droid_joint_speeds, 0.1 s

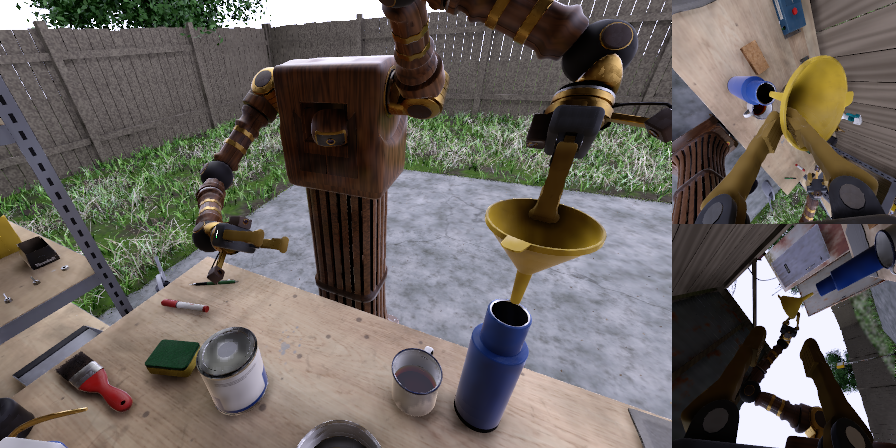R joints 47 17 119 73 -17 -41 -153, 522 90 276, 10 96 26, -73 25 -64, 45. L joints 134 -4 -67 109 -90 71 -20, 453 499 388, 59 -9 -80, 79 -12 60, 1. Torso joints 594. Camera 867 434 590, -74 -43 -52, -47 88 -6

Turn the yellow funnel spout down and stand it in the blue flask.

[0.00, 0.00, 0.00, 0.00, 0.00, 0.00, 0.00, 0.55, -0.21, 0.13, 0.21, 0.10, 0.32, -0.15, -0.34, 1.00, 0.000]
